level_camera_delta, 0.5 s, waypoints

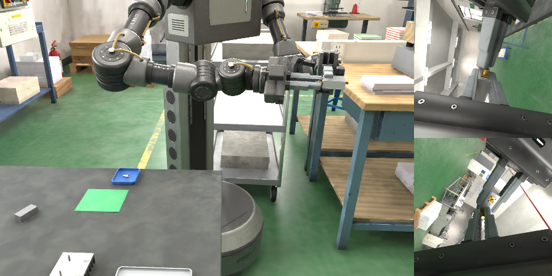R 267 233 850, 97 0 -26, 18 -69 70, 7. L 299 232 860, -26 0 -97, 0 100 0, 19. Camera 468, 0 41 91, 100 0 0

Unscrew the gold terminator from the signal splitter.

R500500500378501533493 L500500500500500500481
